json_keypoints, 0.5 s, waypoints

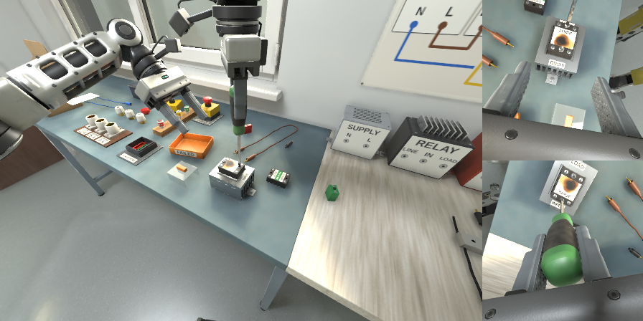R 445 50 245, 0 0 -100, 96 28 0, 29. L 488 167 184, -23 -63 -74, -94 34 0, 64. Base. Head 6 42. Camera 123 9 397, 74 8 -67, 11 -99 0
{"right": {"points": [444.7, 49.6, 364.7, 421.2, 42.9, 244.7, 468.2, 56.6, 244.7]}, "left": {"points": [515.7, 242.7, 272.7, 448.9, 181.1, 183.7, 527.9, 152.6, 183.8]}, "base": [0.0, 0.0, 0.000], "head": [0.108, 0.734]}

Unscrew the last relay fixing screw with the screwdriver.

{"right": {"points": [444.1, 50.5, 362.7, 430.6, 37.0, 242.6, 458.1, 64.5, 242.7]}, "left": {"points": [516.0, 242.7, 272.6, 449.2, 181.1, 183.6, 528.2, 152.6, 183.7]}}
